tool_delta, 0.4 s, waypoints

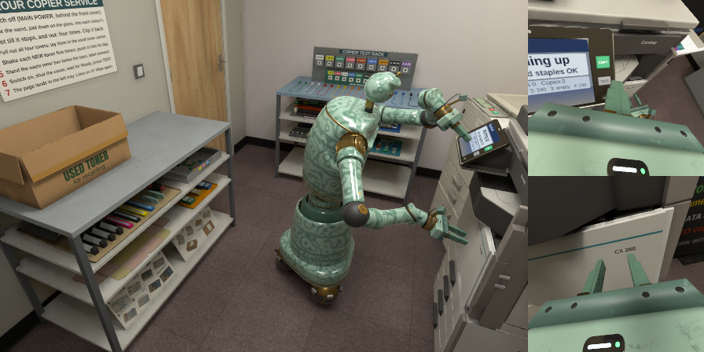R 775 851 979, 89 26 -36, -38 0 -93, 40. L 786 514 1165, 59 57 -57, -69 0 -72, 0. Base. Camera 1629, 0 50 86, 100 0 0

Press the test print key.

R461539423511485496544 L500500500500500500501 B500500500
